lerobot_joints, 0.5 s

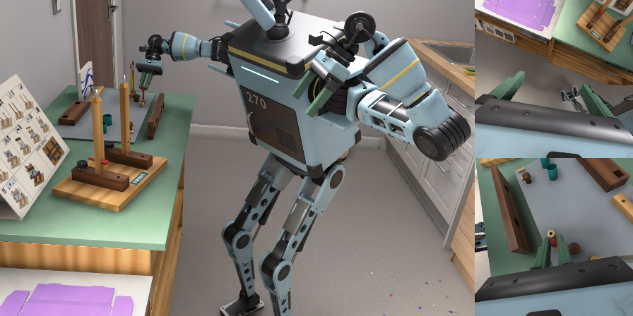R joints 138 130 -107 74 -60 87 -92, 163 -701 87, 57 42 -71, 59 -81 0, 14. L joints 103 82 -22 135 118 -103 30, 309 321 385, 43 -26 -86, -51 -86 0, 110. Torso joints 428. Base. Camera 1147 1027 765, -60 -66 -45, -77 64 8
{"right_j1.pos": 137.5, "right_j2.pos": 130.1, "right_j3.pos": -107.0, "right_j4.pos": 74.5, "right_j5.pos": -59.7, "right_j6.pos": 87.4, "right_j7.pos": -91.6, "right_grip.pos": 13, "left_j1.pos": 103.3, "left_j2.pos": 82.3, "left_j3.pos": -21.6, "left_j4.pos": 135.1, "left_j5.pos": 118.5, "left_j6.pos": -102.6, "left_j7.pos": 30.1, "left_grip.pos": 100, "t1.pos": 428.1, "forward.pos": 0.0, "left.pos": 0.0, "turn_left.pos": 0.0}

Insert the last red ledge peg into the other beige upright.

{"right_j1.pos": 135.7, "right_j2.pos": 133.7, "right_j3.pos": -104.2, "right_j4.pos": 94.5, "right_j5.pos": -65.0, "right_j6.pos": 77.3, "right_j7.pos": -85.1, "right_grip.pos": 0, "left_j1.pos": 103.4, "left_j2.pos": 82.1, "left_j3.pos": -21.6, "left_j4.pos": 135.1, "left_j5.pos": 118.4, "left_j6.pos": -102.7, "left_j7.pos": 30.2, "left_grip.pos": 100, "t1.pos": 428.1, "forward.pos": 0.0, "left.pos": 0.0, "turn_left.pos": 0.0}
